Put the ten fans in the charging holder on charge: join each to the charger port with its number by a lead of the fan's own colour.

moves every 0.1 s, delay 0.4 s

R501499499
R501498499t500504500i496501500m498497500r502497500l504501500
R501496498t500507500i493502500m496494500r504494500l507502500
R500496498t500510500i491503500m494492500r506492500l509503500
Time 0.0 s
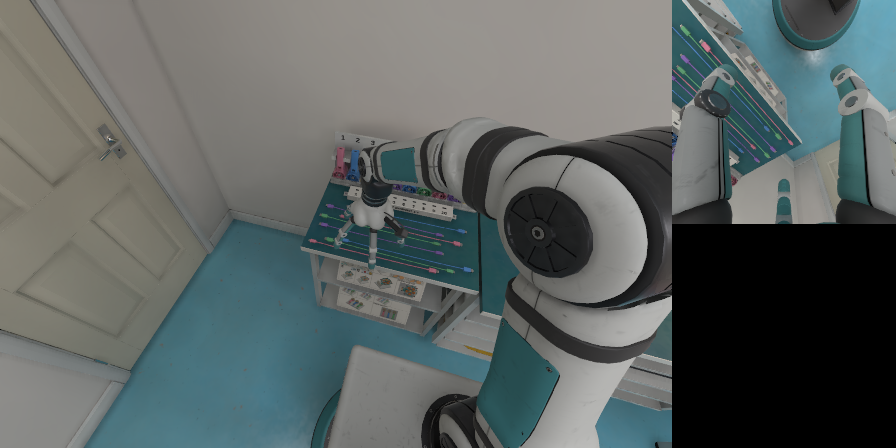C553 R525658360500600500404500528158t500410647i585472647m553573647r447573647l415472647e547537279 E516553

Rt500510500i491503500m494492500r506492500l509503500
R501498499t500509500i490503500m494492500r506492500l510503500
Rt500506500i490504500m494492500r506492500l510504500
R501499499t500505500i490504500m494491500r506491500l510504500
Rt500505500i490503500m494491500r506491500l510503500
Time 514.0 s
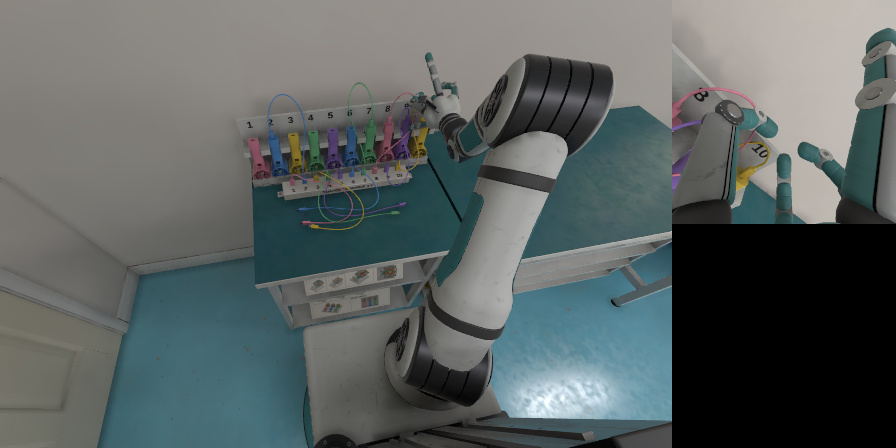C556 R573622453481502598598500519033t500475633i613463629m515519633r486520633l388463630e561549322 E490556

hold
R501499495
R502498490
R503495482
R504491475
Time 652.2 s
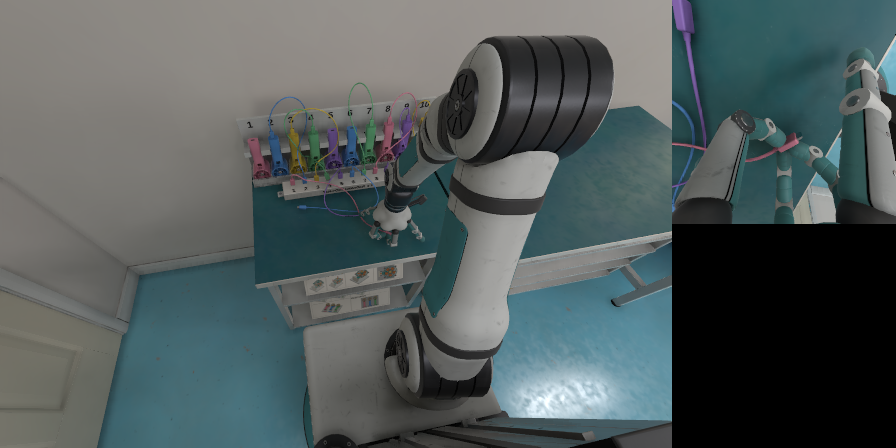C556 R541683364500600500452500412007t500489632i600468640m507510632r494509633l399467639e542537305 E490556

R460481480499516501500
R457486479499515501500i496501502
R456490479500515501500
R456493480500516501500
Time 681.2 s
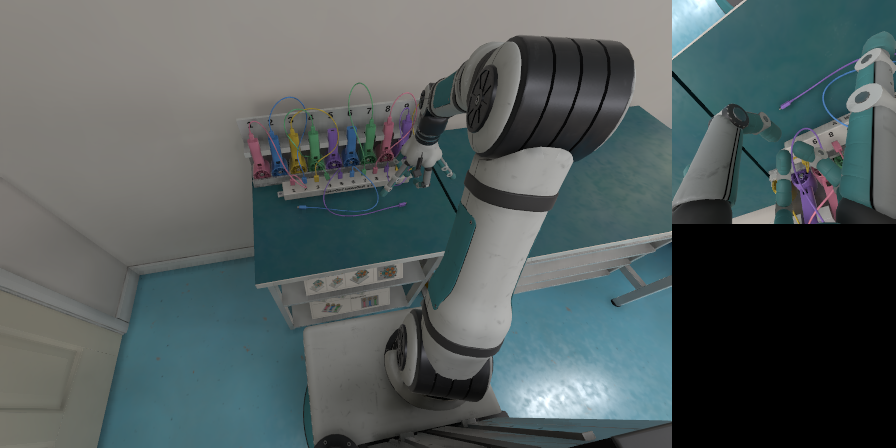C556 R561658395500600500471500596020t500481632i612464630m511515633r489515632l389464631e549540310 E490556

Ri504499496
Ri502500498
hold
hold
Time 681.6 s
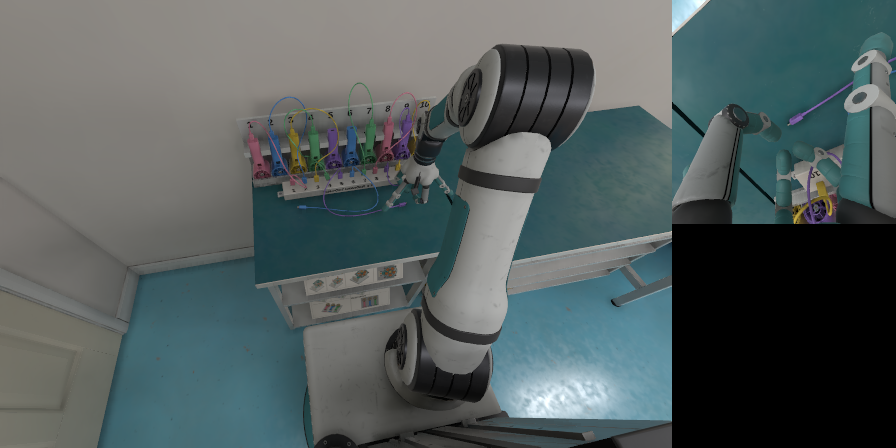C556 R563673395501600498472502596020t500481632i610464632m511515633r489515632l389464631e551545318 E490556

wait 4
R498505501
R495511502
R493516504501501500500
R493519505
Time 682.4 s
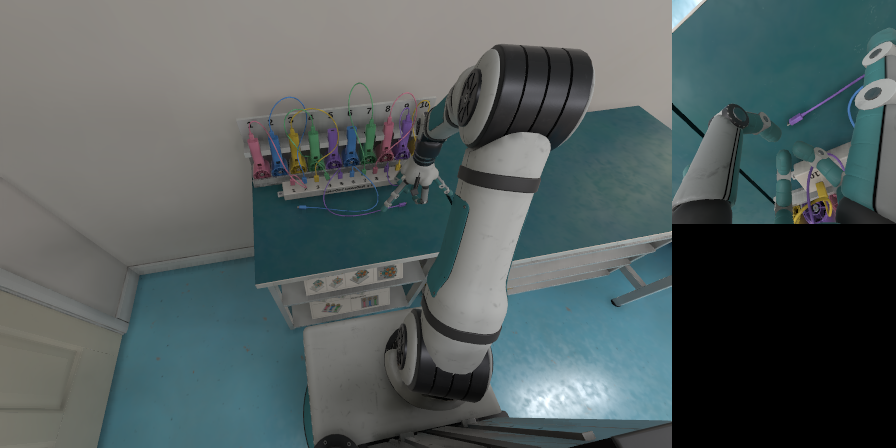C556 R563673395501600499472501596020t500481632i613464629m511515633r489515632l389464631e551545318 E490556

R493522504
R494522503501500501500
R497518500
R499512498
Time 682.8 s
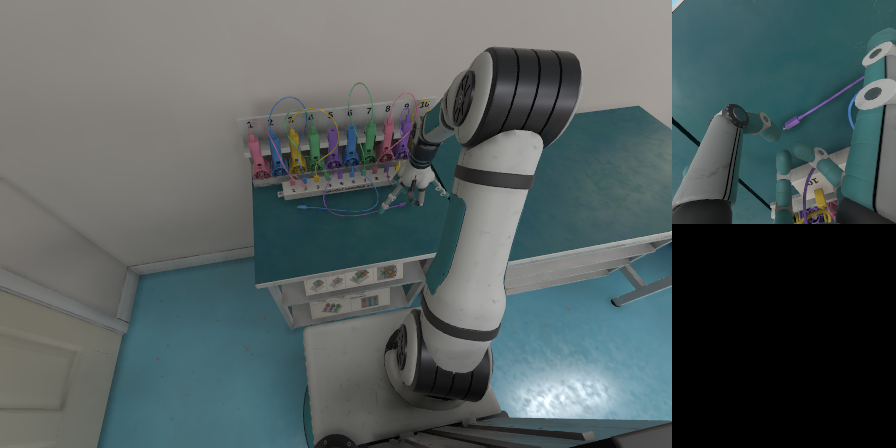C556 R561678396501600499473501596020t500481632i613464629m511515633r489515632l389464631e550547321 E490556

R500506497
R501502495500501500500
R501500493500503500500
R501499491500504500500
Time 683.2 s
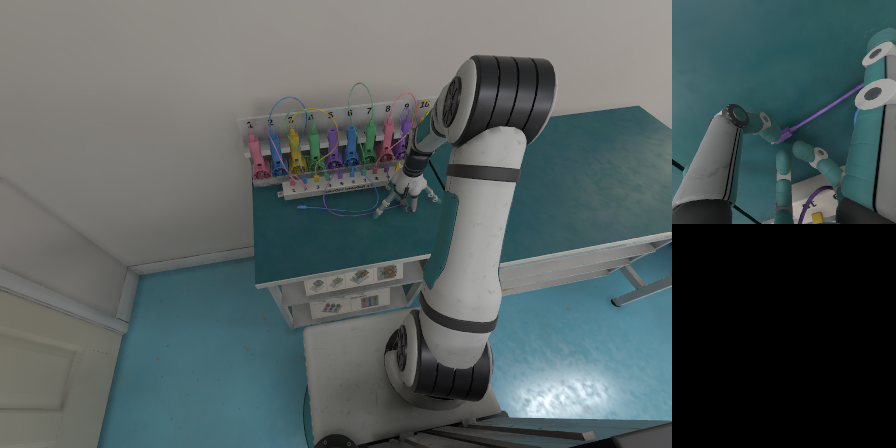C556 R559687397500600500473500596020t500481632i613464629m511515633r489515632l389464631e550551327 E490556

R502499488500505500500
R502499486500506500500
R501499485500507500500
R501499485500508500500
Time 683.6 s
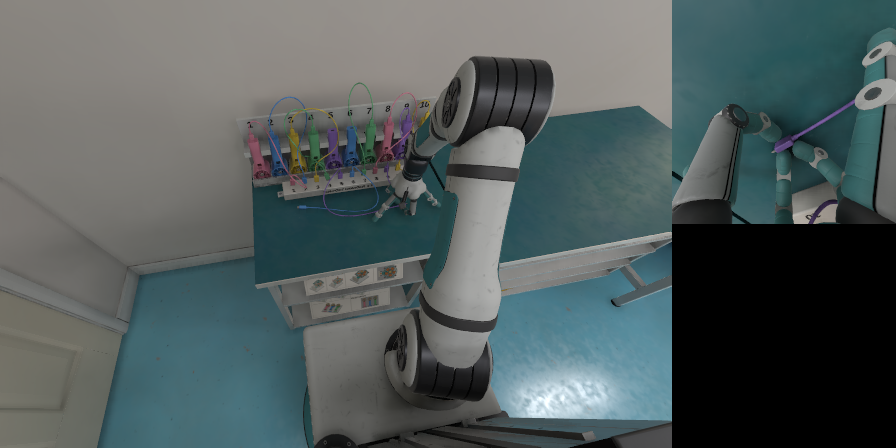C556 R559689396500600500475500597020t500481632i613464629m511515633r489515632l389464631e550551327 E490556

R502499486500507500500
R502499489500505500500
R501497495500503500500
R500495499
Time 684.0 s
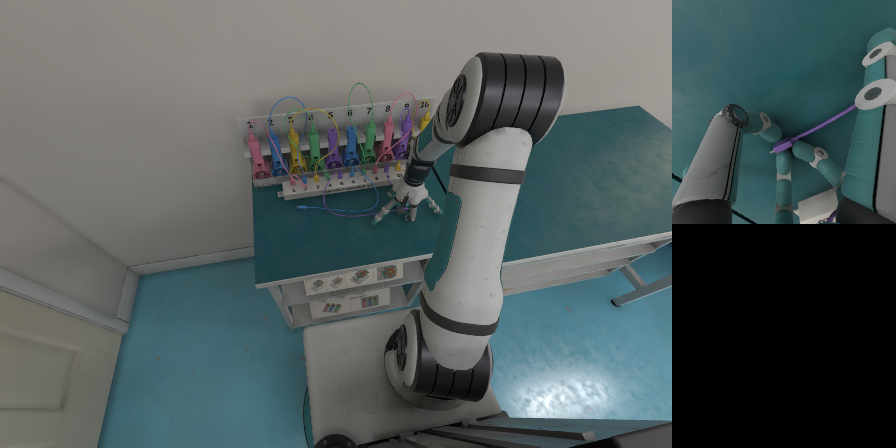C556 R559689390500600500484500599020t500481632i613464629m511515633r489515632l389464631e550549324 E490556

R500490500
R500487499
R500490498
hold
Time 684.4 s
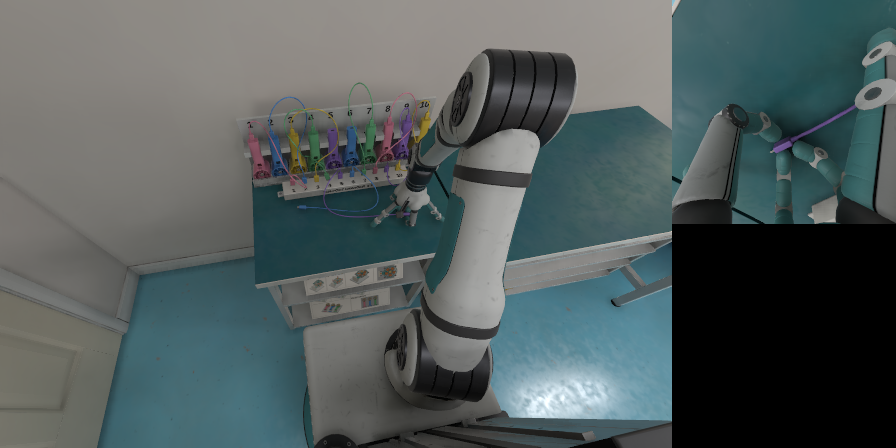C556 R560689386500600500492500600020t500481632i613464629m511515633r489515632l389464631e551547322 E490556

hold
hold
hold
R501503502500502500500
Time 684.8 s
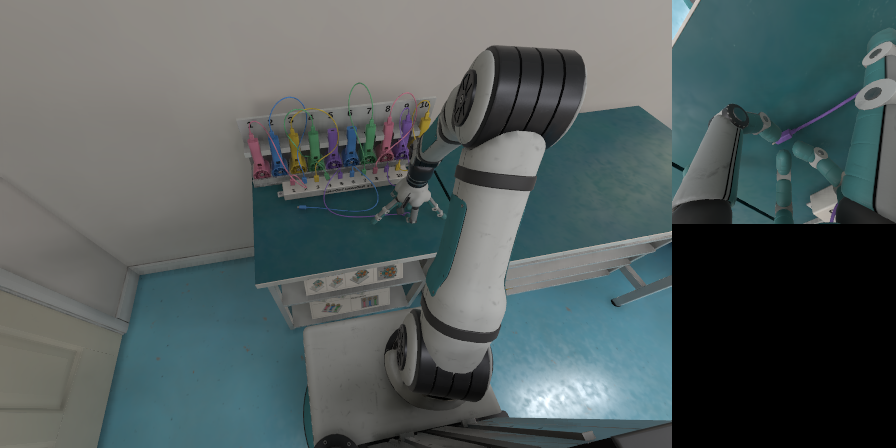C556 R560684386500600500492500600020t500481632i613464629m511515633r489515632l389464631e550545319 E490556

R502507504500504500500
R502508505500504500500
R502506504501503500500
R501503503
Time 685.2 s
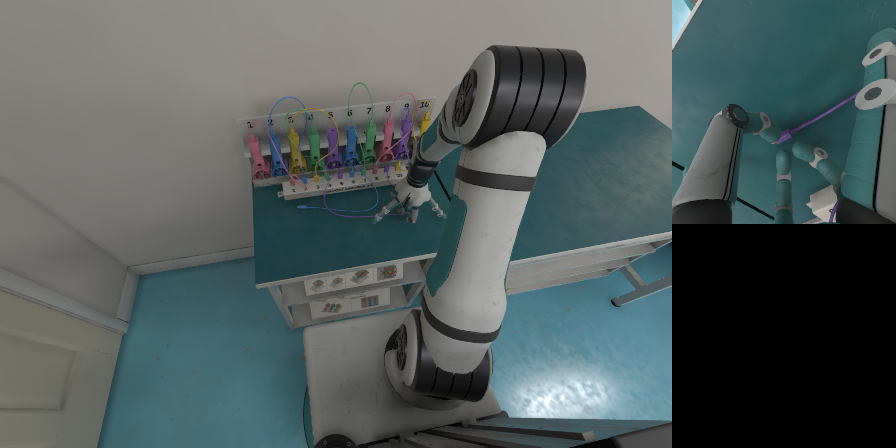C556 R560684386500600500492500600020t500481632i613464629m511515633r489515632l389464631e550545319 E490556

R501500502
hold
hold
hold
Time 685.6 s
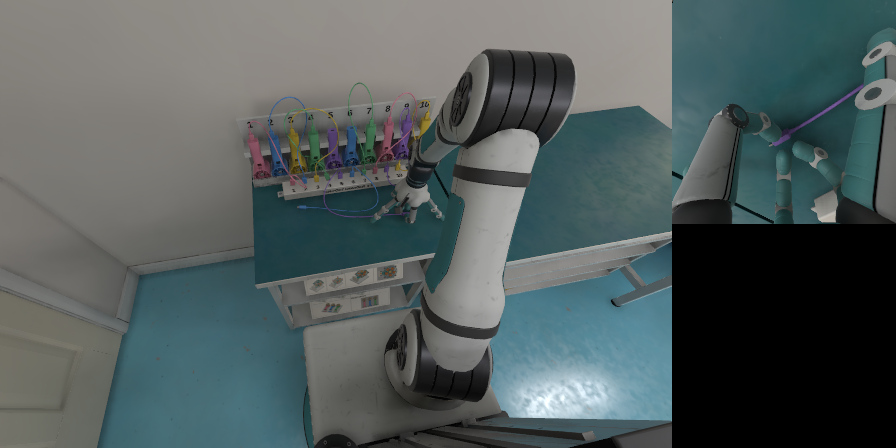C556 R560688388500600500497500600020t500481632i613464629m511515633r489515632l389464631e551548322 E490556

R500500500
R499500502
R499500503
R500499504
R501499505
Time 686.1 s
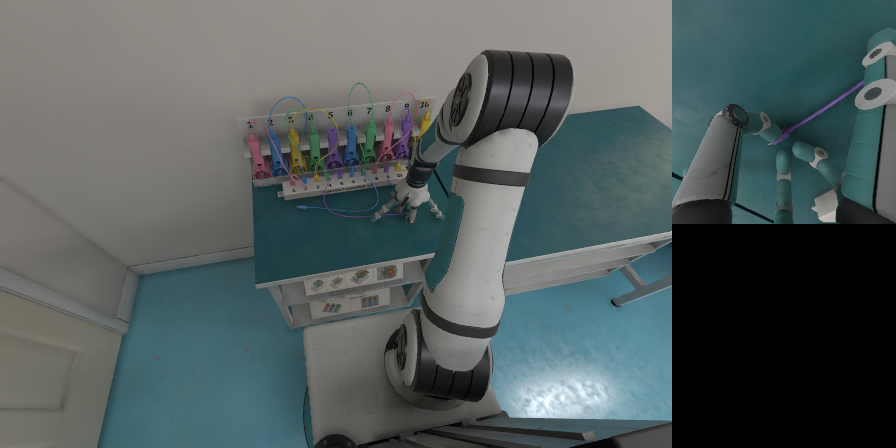C556 R560688389500600500498500600020t500481632i613464629m511515633r489515632l389464631e551548323 E490556

R501499505
R500499505
R500499505
R500500505
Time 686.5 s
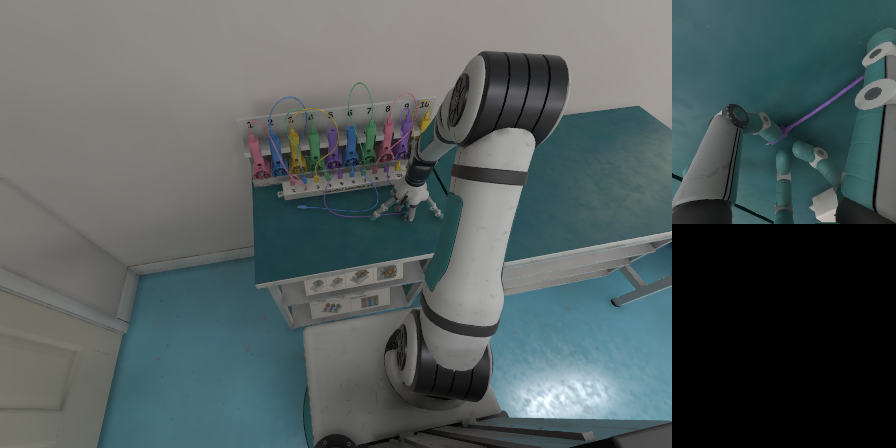C556 R560688391500600500498500600020t500481632i613464629m511515633r489515632l389464631e551549324 E490556

R500501505
R500501503
R501501502
hold
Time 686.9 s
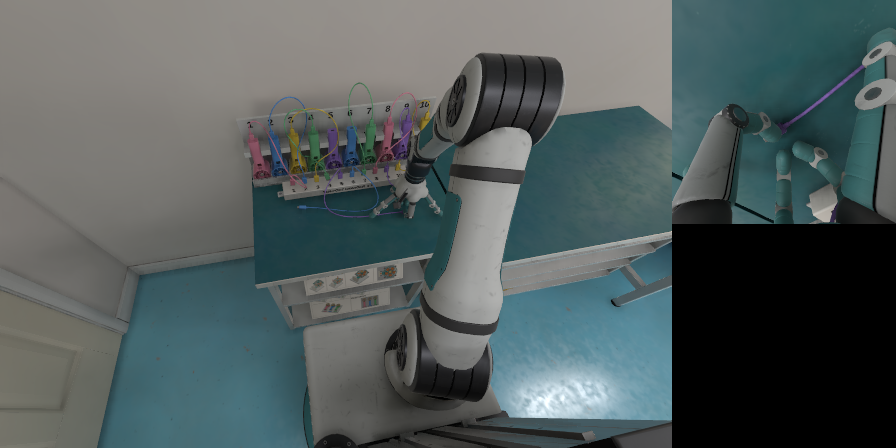C556 R560688393500600500498500600020t500481632i613464629m511515633r489515632l389464631e551550325 E490556

hold
hold
R500499499
hold
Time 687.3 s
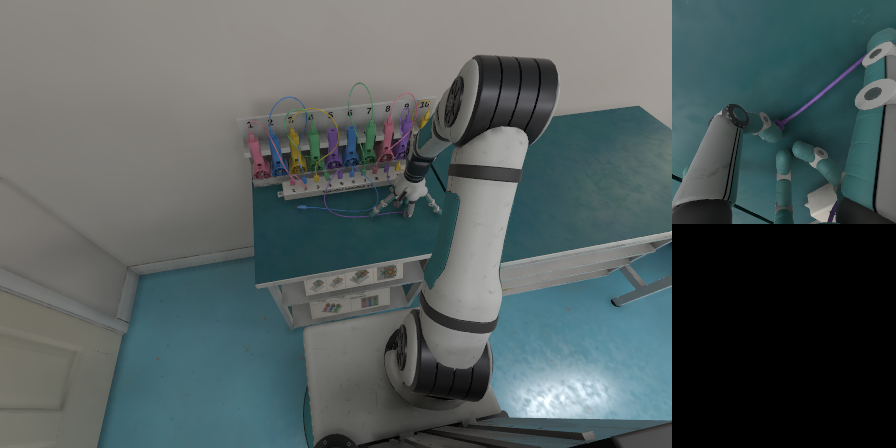C556 R560689395500600500498500600020t500482632i613464629m511515633r489515632l389464631e551551327 E490556

R500498499
hold
R501498500
R501498500
R500498499
R500498499
R500497499
R501496499
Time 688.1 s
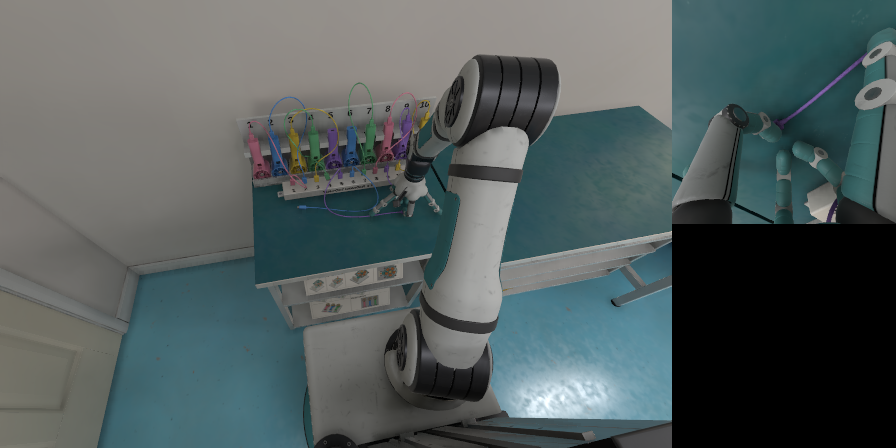C556 R560688395500600500498500600020t500481632i613464629m511515633r489515632l389464631e551551326 E490556

R501493495
R500490490
R500488487
R501489486
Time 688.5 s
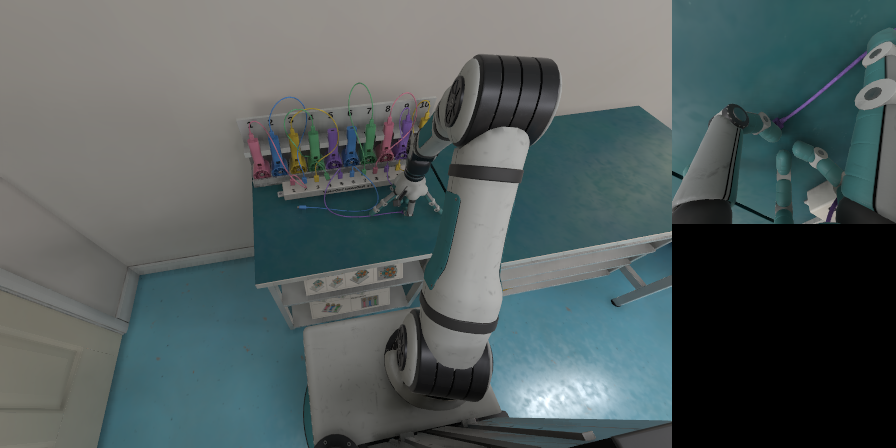C556 R560688395500600500498500600020t500481632i613464629m511515633r489515632l389464631e551550326 E490556

R501493491
hold
hold
hold
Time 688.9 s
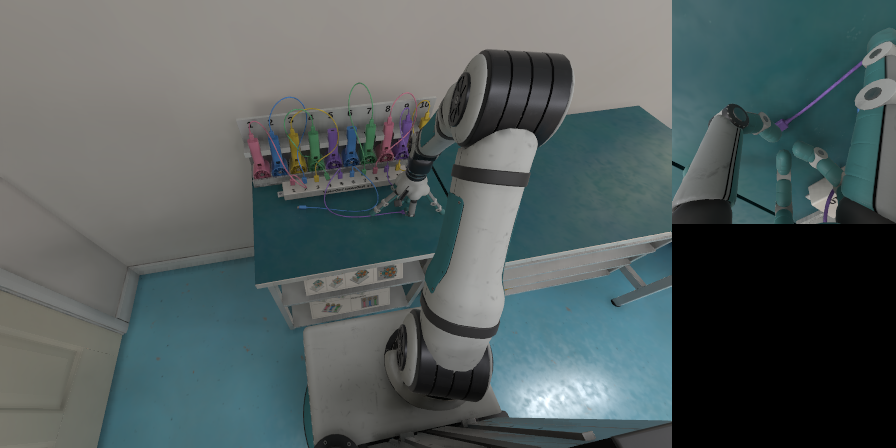C556 R560684392500600501498499600020t500481632i613464629m511515633r489515632l389464631e550547322 E490556

hold
R498505501499499501500
R496511502499497501500
R497514502500497500500
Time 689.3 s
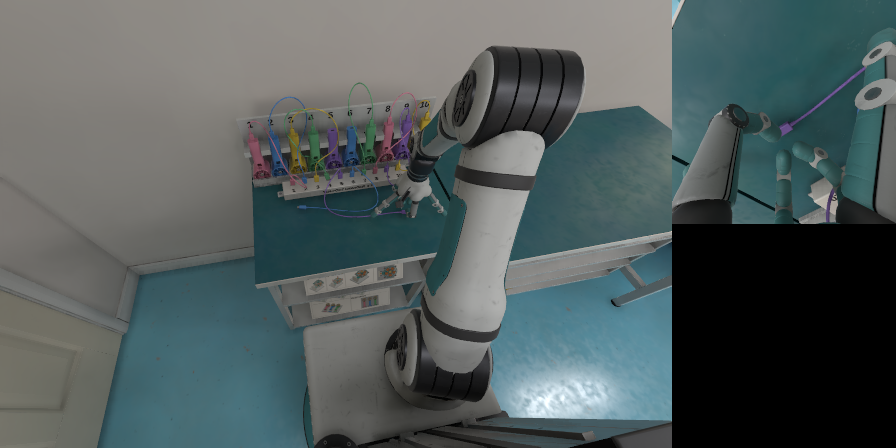C556 R560683390500600500498500600020t500481632i613464629m511515633r489515632l389464631e550546320 E490556

R499514500
R500512499
R500509499t500501500m499498500r501499500l498499498
R500505499t500505500m497496500r503496500
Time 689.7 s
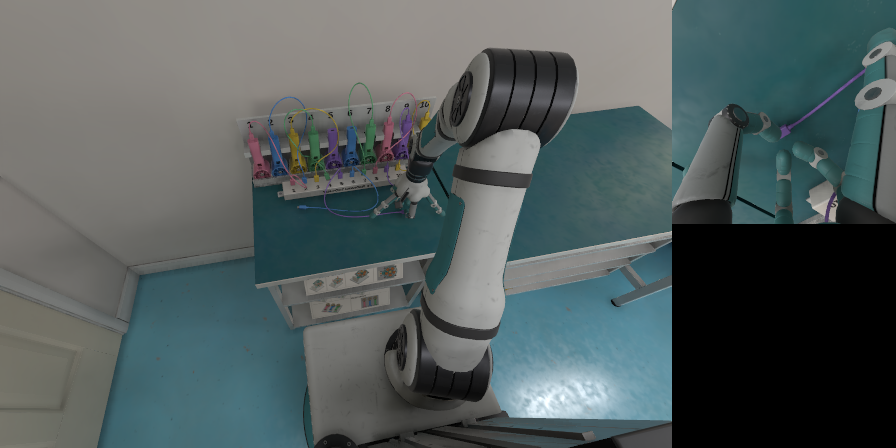C556 R559685390500600499496501600020t500481632i613464629m511515633r489515632l389464631e550547322 E490556

R501503499m497496500
Rt500505500m497496500r503496500
Rt500499500m497496500r500500501
Rt500501499i499500501m499499499r501499499l500500499
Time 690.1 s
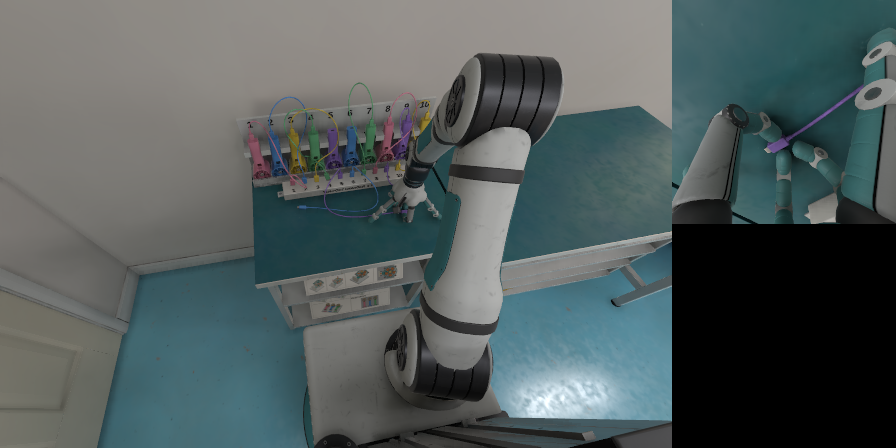C556 R559691391500600500494500600020t500482632i613464629m511515633r489514632l389464631e550550325 E490556

Rt500503497i495501504m499498497r502497497l502500501
Rt500506496i494502505m498498497r503496497l505501504
R500501498t500505497i494502505r502497498l506502505
R500499498i494502505l506502505
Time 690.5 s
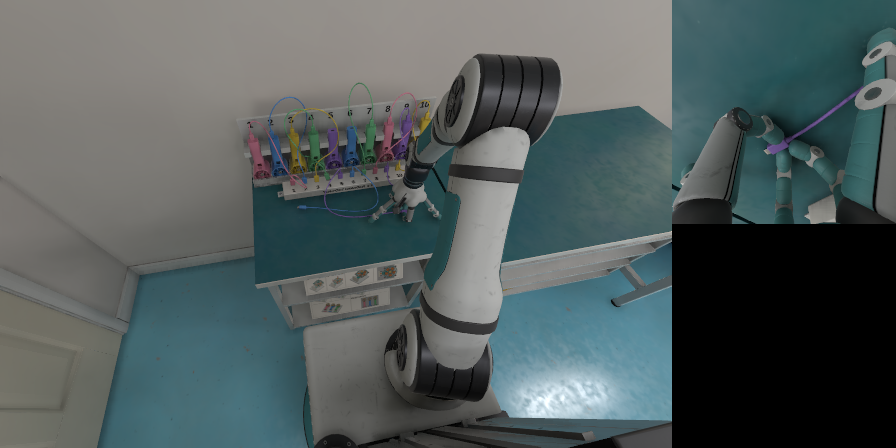C556 R559691391500600500494500600012t500485633i613464629m508511633r492512633l388464630e551550326 E490556

R500496499i494502505r501496498l507502505
R500490499
R500486499i494502504m499497498r502496497l505501503
R500483499t500503499i494502504m500498499r501497498
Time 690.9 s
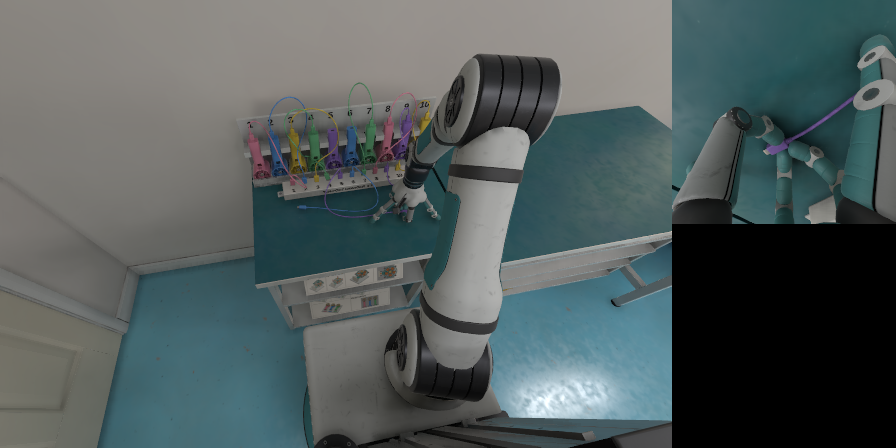C556 R559691391500600500494500600011t500486631i609465632m508511631r492511632l392465634e550550326 E490556

R501482499i493502504
R501488499i493502504l496499497
Rt500503498i493502504
hold
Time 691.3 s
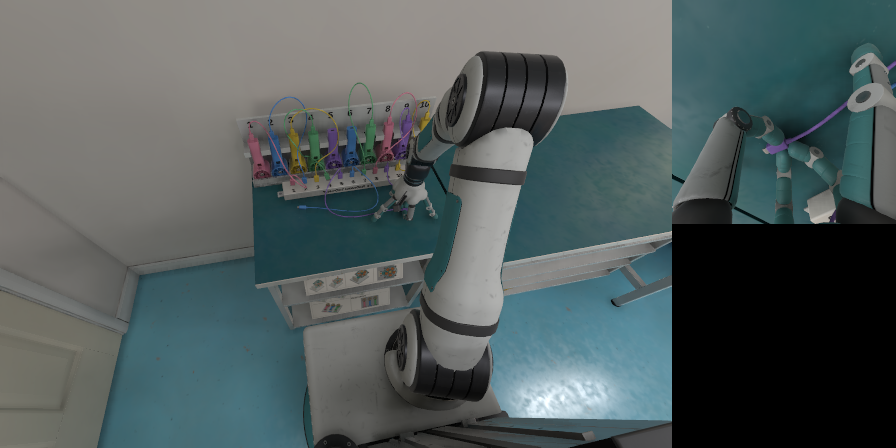C556 R559687391500600500494500600011t500486631i603467637m507511631r492511632l403468642e550548324 E490556

Ri496501502
hold
hold
R500492499t500505497i501500500m499496498r502495497l494498496
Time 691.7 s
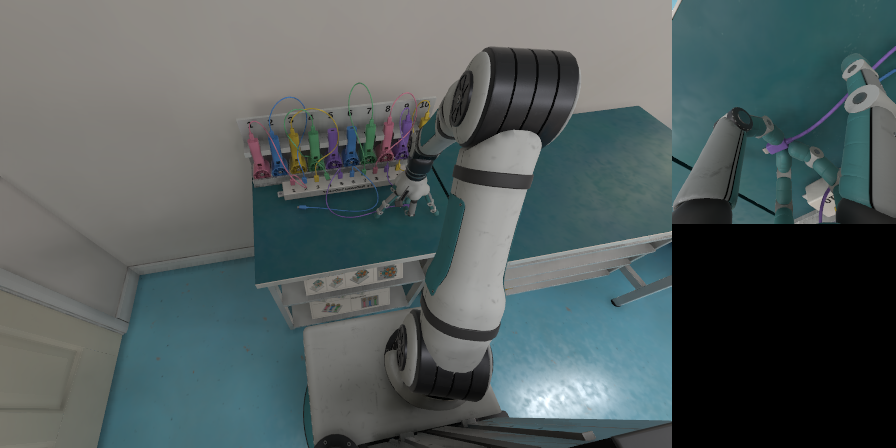C556 R559683391500600500494500600011t500486632i595469642m508511632r492511632l405469643e550546321 E490556

R500484499t500507494i500500501m497494496r504494495
R499477499i499500501l495499497
R498473499t500508494i497501501r504493494l498499498
R496473499i499500500r504493495
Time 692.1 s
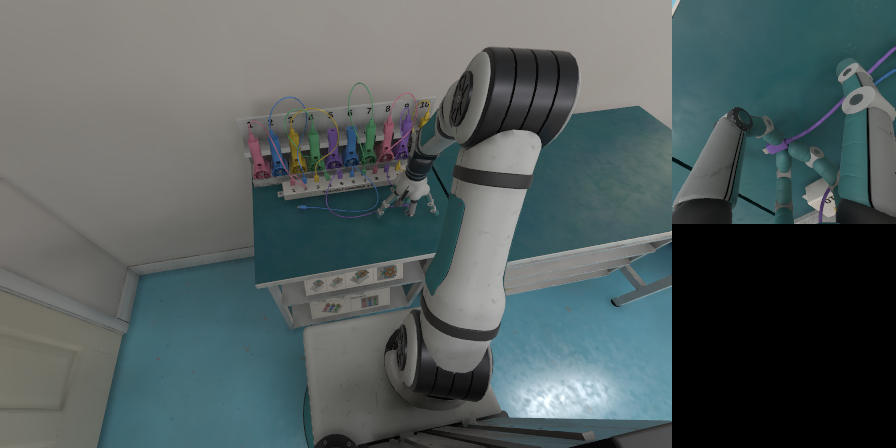C556 R559683390500600500494500600011t500486632i591470644m508511632r492511632l405469643e550546321 E490556

R495478498i499501500
R497487499l503501502
Rl505502503
hold
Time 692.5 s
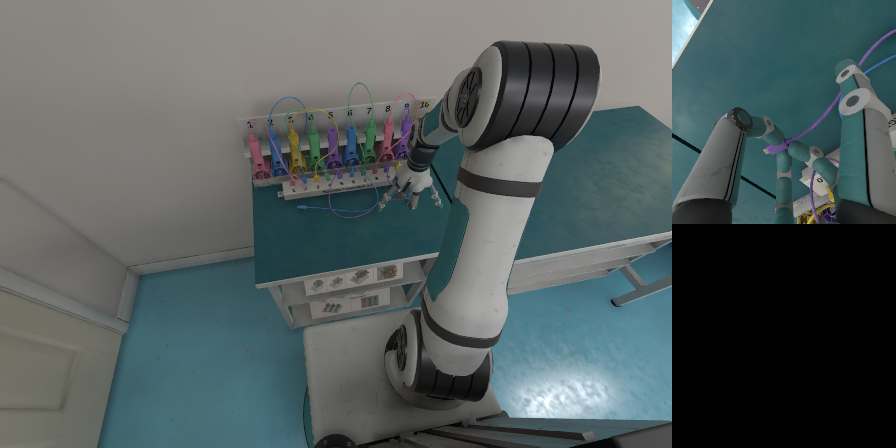C556 R558672390500600500494500600010t500486632i590471645m507510631r492511632l401468641e549543315 E490556

hold
Rl503501501
hold
Rr503492495l503501501
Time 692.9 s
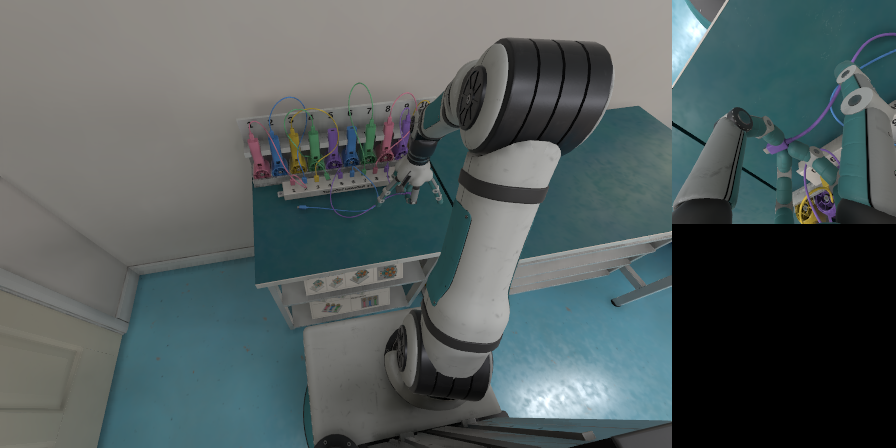C556 R557668390500600500494500600010t500486632i589471645m507510631r492511632l404469642e548541312 E490556

Rl503501502
R500500499
R501506499
R501514499
R501523498
R502528498
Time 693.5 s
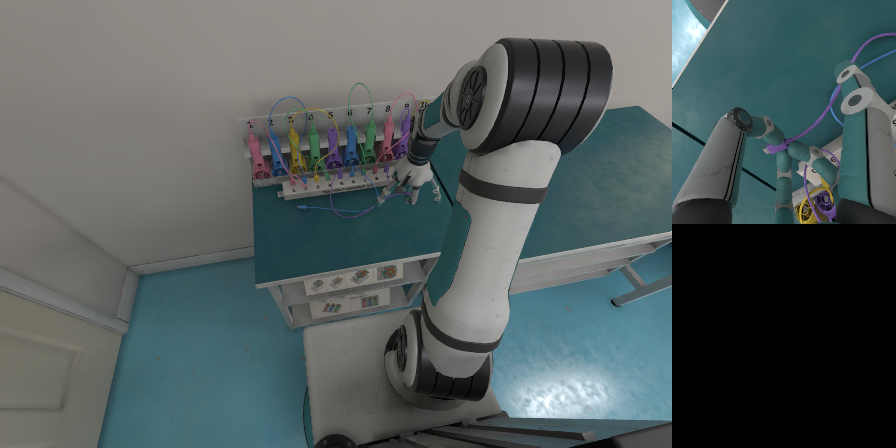C556 R557668390500600500494500600010t500486632i589471645m507510631r492511632l409470644e548541312 E490556

R502530498500499500500
R502529499m498495497r503492493l499500499
R501523499
R501515499501500500500
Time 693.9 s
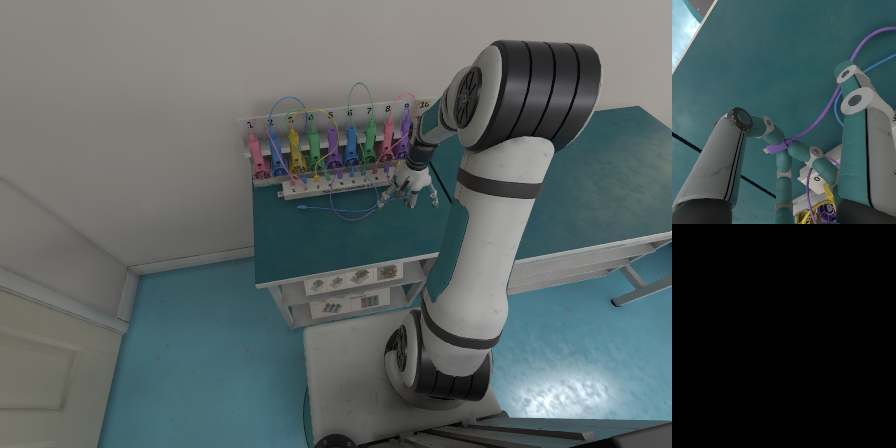C556 R557674390500600500494500600010t500486632i589471645m507510631r492511632l410471645e549543316 E490556

R501510499r503492494l501500500
R501508499i499500500
R500507498t500509493m497494496r504491493
R500507498t500507495i498501501m498495497r503493495l501501501
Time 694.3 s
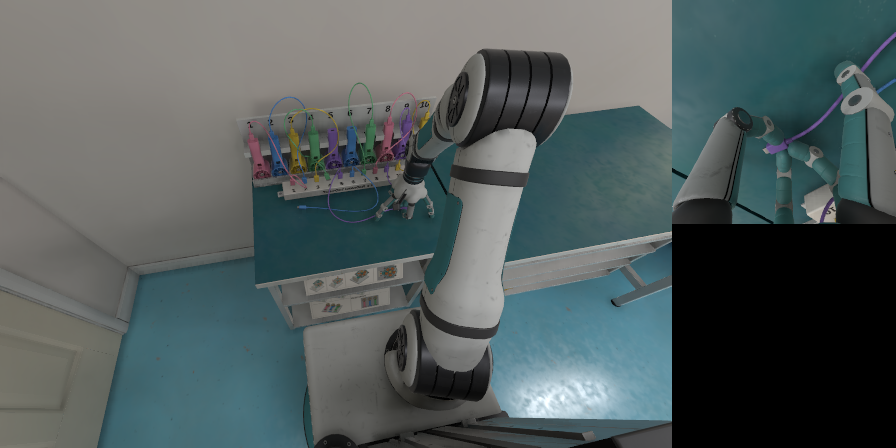C556 R558687390500600499493501600010t500486632i589471645m507510631r492511632l410471645e550548323 E490556

Rt500503498i500500501m499498499r501497498l501501500
Rt500499500m500501500r500501500l500501500
Ri500501500
Rt500499500m501501500r499501500l501501501
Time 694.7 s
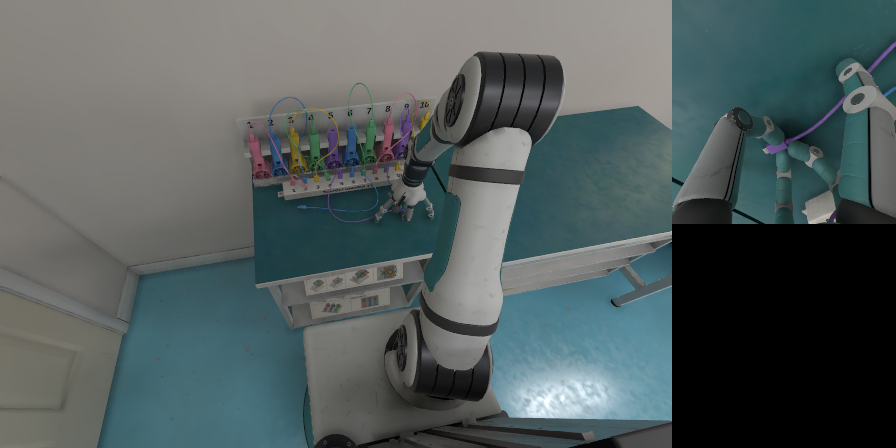C556 R558689391500600499493501600010t500486632i591470644m507510631r492511632l409470644e550549325 E490556

Rt500499500r499501500
Rt500497500m502502500r498503500l501501501
Ri499501501
hold
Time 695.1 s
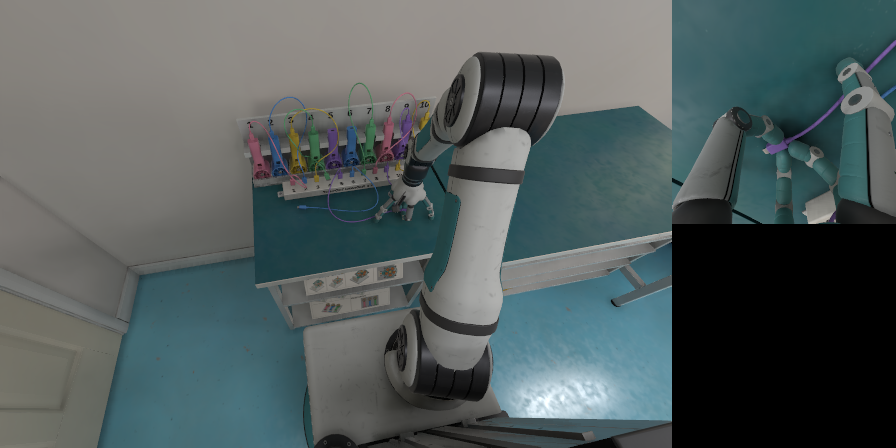C556 R558689391500600499494501600012t500485632i591470644m508511632r492512632l409470643e550549325 E490556

Rr499500500
Ri499502501
hold
Ri499502502l501502501
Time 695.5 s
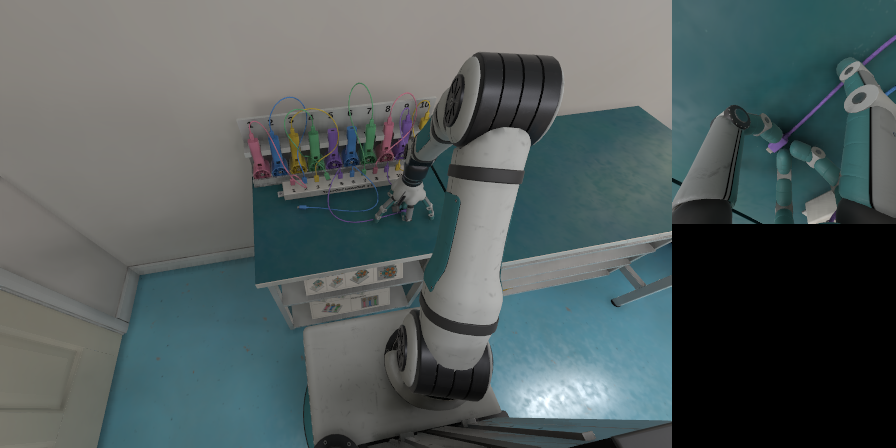C556 R558689391500600499493501600017t500483632i592470643m509513632r490514632l409470644e550549325 E490556

R502506497
R503505498i498502502l501502502
R502505498i499502501
Ri500501500
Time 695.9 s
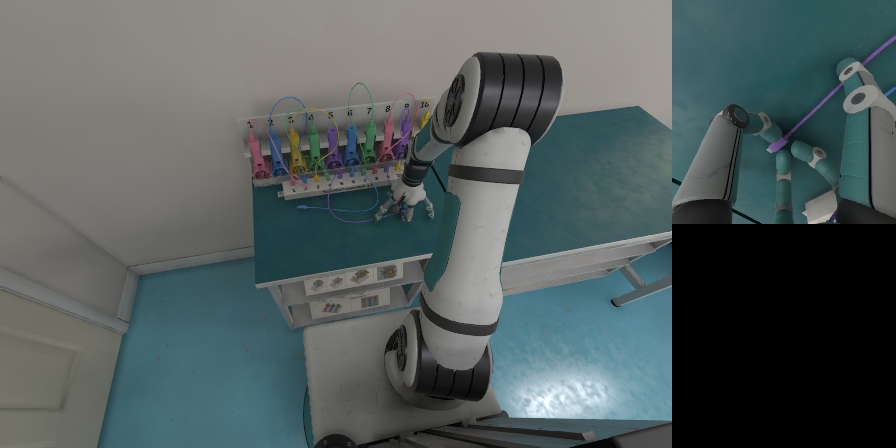C556 R558689391500600499493501600019t500482632i591470643m510513632r489514632l409470644e550549325 E490556

Rl499501500
Ri499501500
hold
Ri497502501l498502499
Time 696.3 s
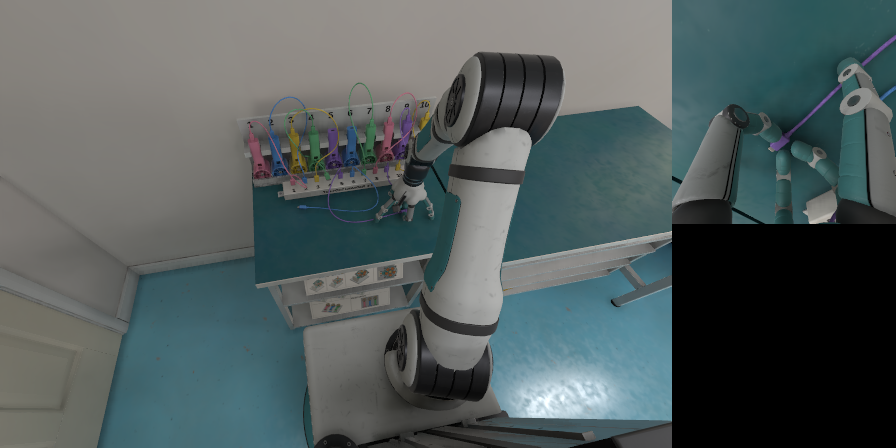C556 R558688391501600499494501600019t500482632i592470644m510513632r489514632l410470645e550549325 E490556

Ri496502502
R501504498501498502500
R502500500501492502500i495502502
R503496501501486501500
R502495501501488501500i496500502
R501497500l500501500
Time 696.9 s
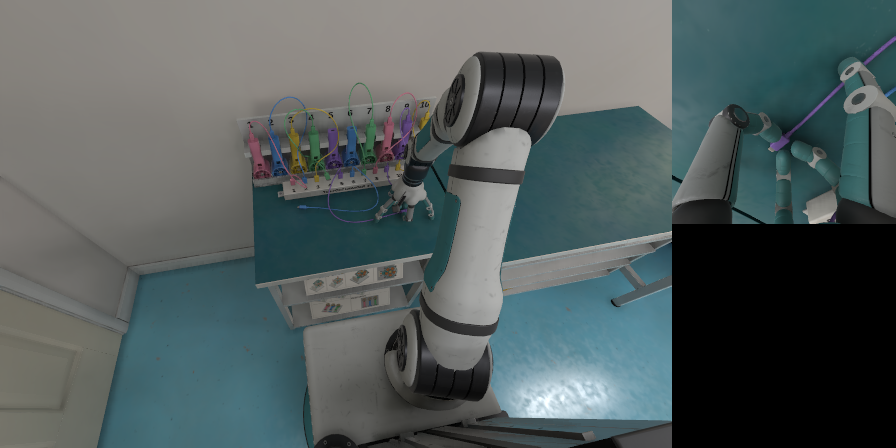C556 R558689391501600499494501600019t500482632i593470643m510513632r489514632l410470645e550549325 E490556

R501502499i509496496m501501500l491496494
R501506499i517494490r500501500l487494492
R500508499i516494490m501501500l487495492
R500507499t500502500i517494487m499499500r501499500l485495489
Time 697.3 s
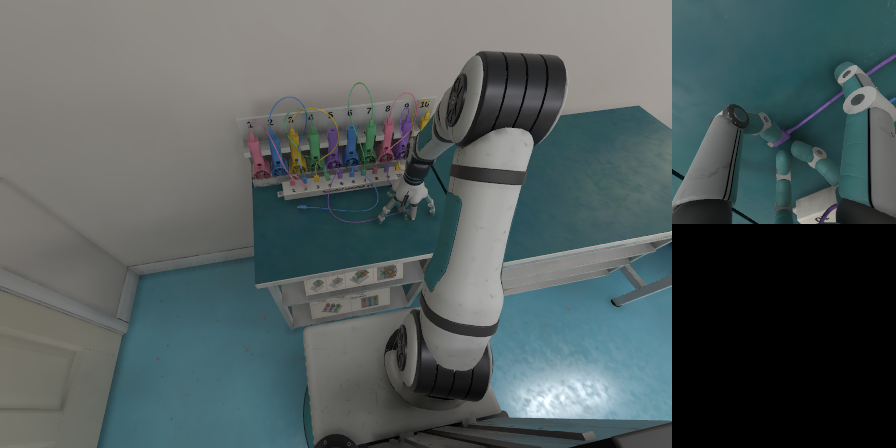C556 R559687391500600499479501598019t500482632i589472645m510513632r489514632l409472644e550549324 E490556

R500505499t500505500i511496491m497497500r503496500
R501503499
Rt500504501m498496501r503496501
Rt500500499m501500500r499500500
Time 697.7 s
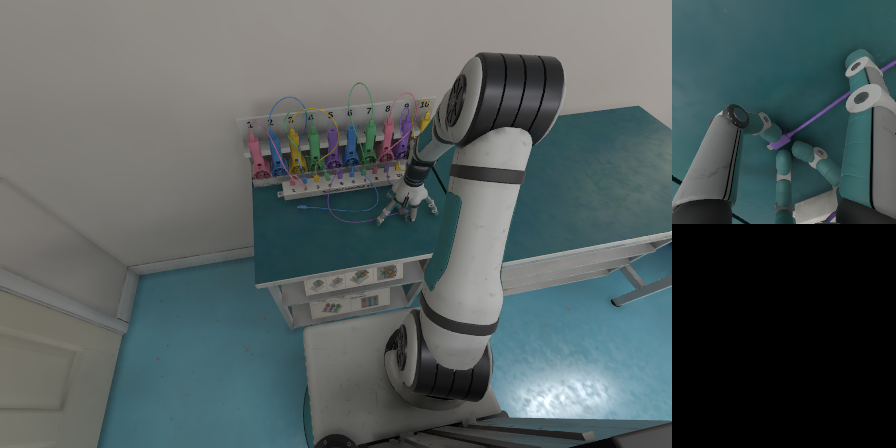C556 R559690391500600500478500598020t500482632i602467638m510514632r489515632l397467637e550550325 E490556

R500502499t500502498i499500502m499499498r501498498l501500501
Rt500504496i495502504m498497496r502497496l504501503
Ri494502505r502496497l507502506
Ri492503507m498497498
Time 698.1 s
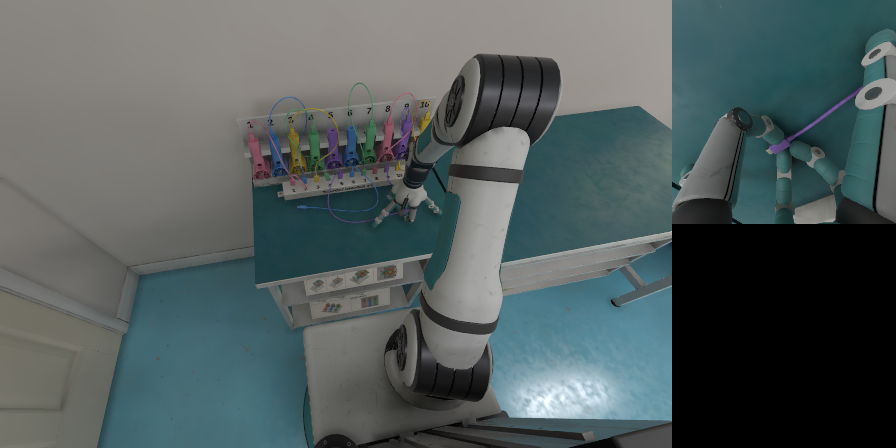C556 R559691391500600500478500598013t500486633i612464629m508512633r491512633l387464630e551550326 E490556

R500498499t500504498i493502505l506502505
R501496499i493502505
R501493499i494502504l506502505
R501490499l506502505
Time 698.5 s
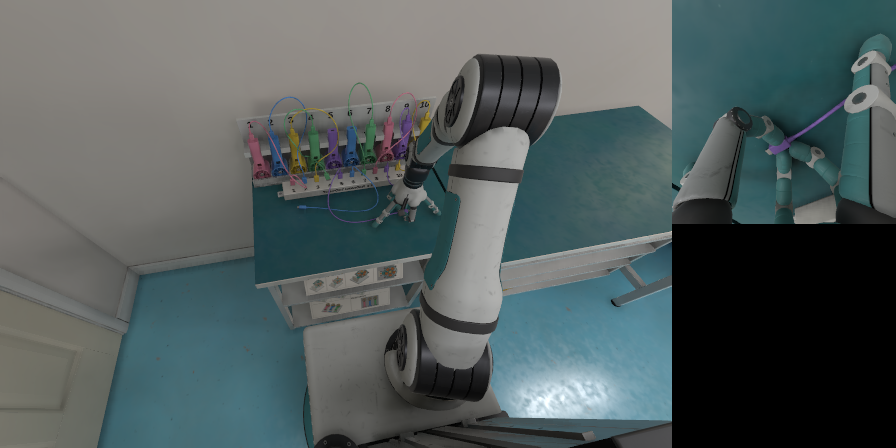C556 R559691391500600500478500598012t500486631i608465633m508512631r492512631l390464632e551550326 E490556

R501486499l506502504
R500483499
R500489499
Ri504499498l505501503
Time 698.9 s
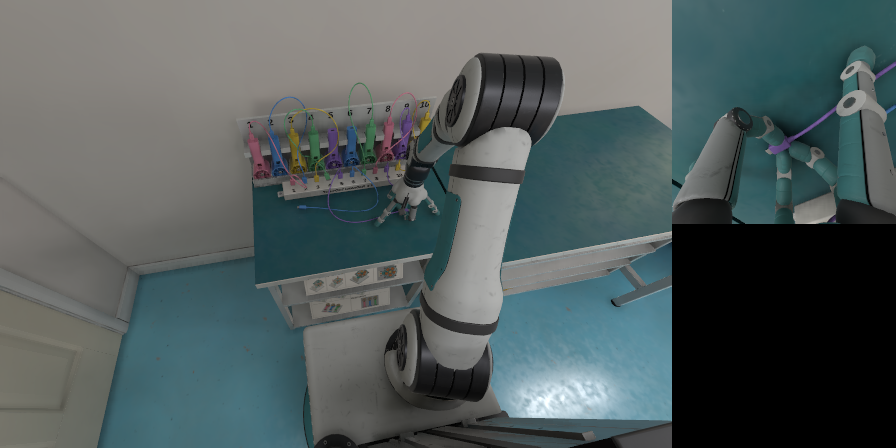C556 R559689391499600499478500598012t500486632i600468640m508512631r492512632l395466636e551550325 E490556

R501499500l506502503
hold
R500499499
Ri499500500l504501502
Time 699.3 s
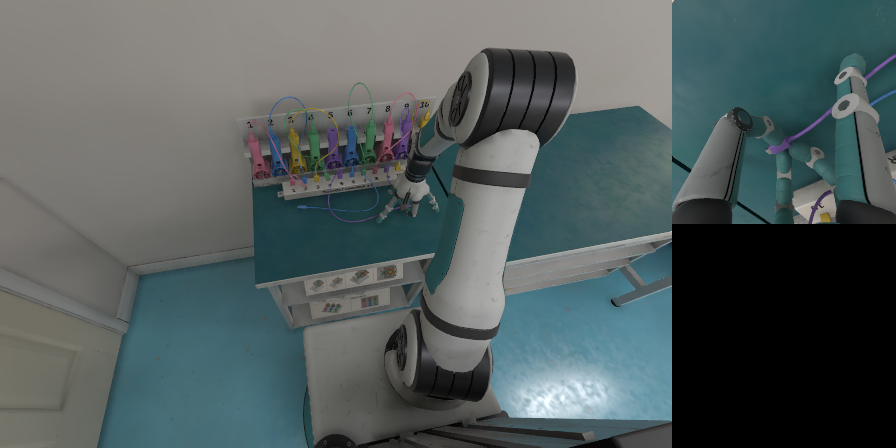C556 R559684391500600500478500598012t500486632i596469643m508512631r492512632l401468640e550547322 E490556

hold
Ri498500501m499496498
R500497499501500500500t500505497i497501502r503495497l501500500
R500485499504501500500t500509494i497501502m496493495r505492494l499500499
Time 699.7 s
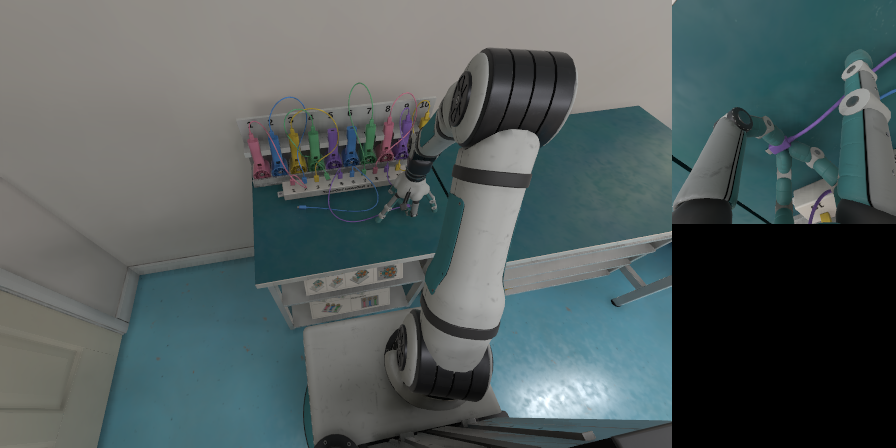C556 R559684391500600500478500598012t500486632i599468640m508512631r492512632l408470644e550547322 E490556

R499470498507502499500t500510492m495492493r505491493
R497455497511503499500t500511492m495491493l499500500
R494445498515505500500r504490493l501500501
R486443501520510502500i499500500
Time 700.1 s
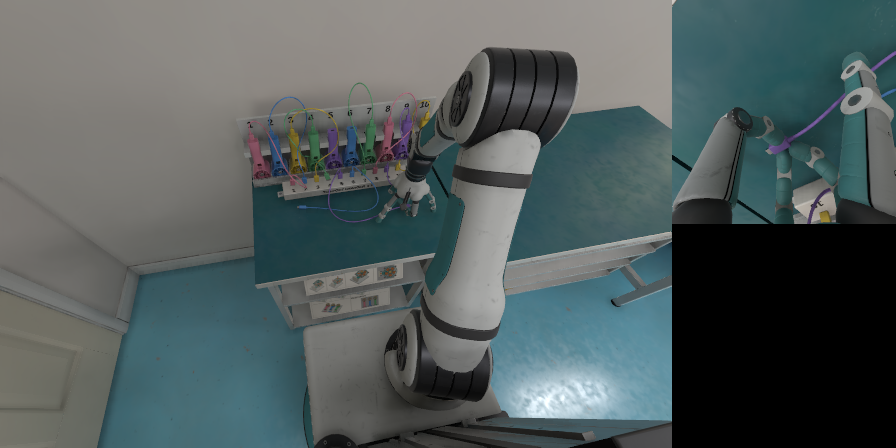C556 R559683390500600501479499598012t500487632i596469642m508511632r492512632l411471645e550547321 E490556

R478449504524514505500t500509493m496492494r503491494
R474464506523516507500t500507495i498501501m497494496r502493495
R475478507521515509500t500508494i497501501m497493495r502492495
R476484508519514509500t500510493m496492494r503491494
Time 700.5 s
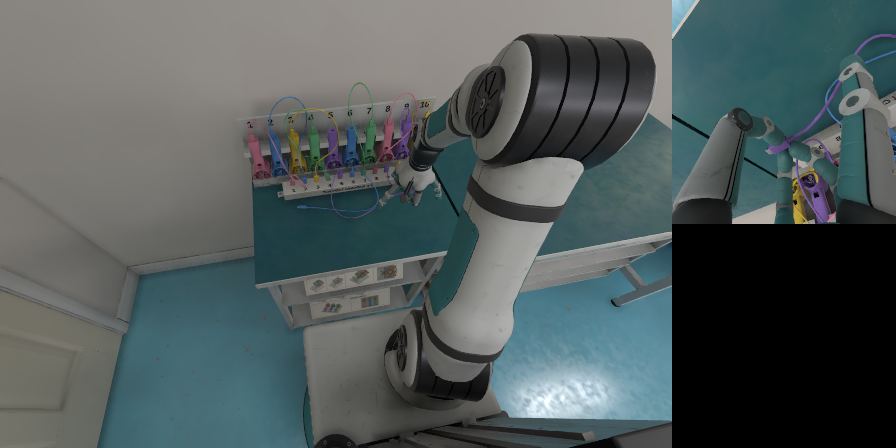C556 R556662391501598521486480597011t500487632i595469643m508511632r493512632l410471645e547537304 E490556

R481489506514511508500t500511492i497501501m495491493r504490493
R486494504509506507500i498501501
R490496503506504507500
R491496503505504506500
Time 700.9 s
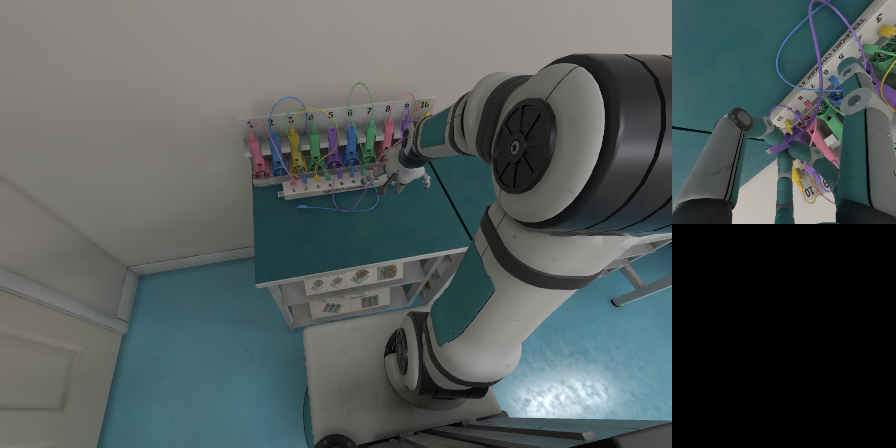C556 R545648395500585552511448585011t500487632i592470644m508511632r493512632l411471645e544531284 E490556

R491497503505504505500
R491497503505504505500
R492496502506505505500
R491496502506504506500
